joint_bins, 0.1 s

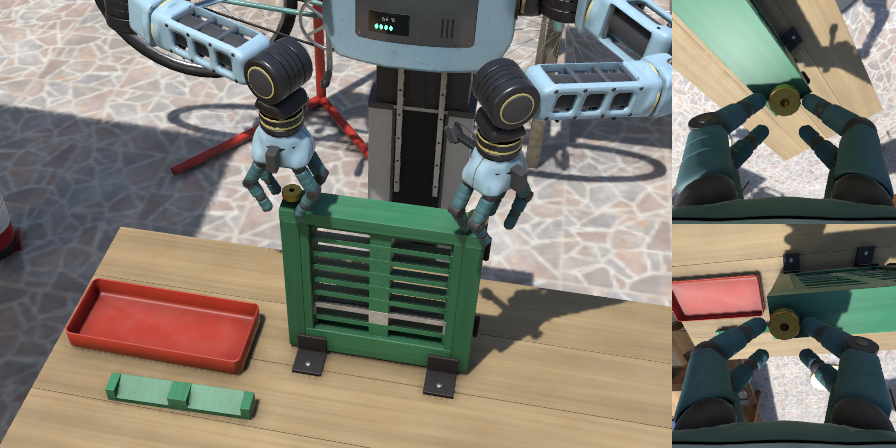R joints 102 40 -94 103 -81 91 157, 461 -132 1104, 0 0 -100, 7 100 0, 32, tips 19 -24 131, 19 24 131, -19 24 131, -19 -25 131. L joints 89 44 -79 106 -88 100 -158, 456 157 1103, 0 0 -100, -77 63 0, 34, tips 18 25 131, 19 -25 131, -19 -24 131, -19 24 131. Torso joints 781. Base. Camera 1393 150 1987, -70 -16 -69, -21 98 -2

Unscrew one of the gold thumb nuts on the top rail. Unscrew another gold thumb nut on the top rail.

128 128 128 128 128 128 128 74 128 128 128 128 128 128 128 128 128 128 128 128 128 128 128 128 128 128 128 77 128 128 128 128 128 128 128 128 128 128 128 128 128 128 128 128
